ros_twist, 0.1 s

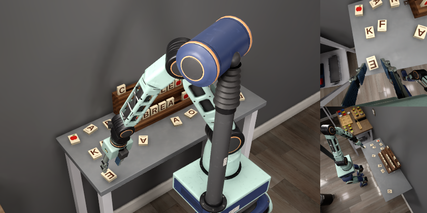R 339 279 72, 34 4 -94, 5 -100 -2, 53. Base. Camera -667 789 1245, 63 -47 -62, -59 -80 0

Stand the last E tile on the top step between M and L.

twist: {linear: {x: -0.014, y: 0.013, z: -0.043}, angular: {x: -0.09, y: 0.02, z: 0.19}}
gripper: {position: 0.053}
cmd_vel: {linear: {x: 0.000, y: 0.000}, angular: {z: 0.00}}
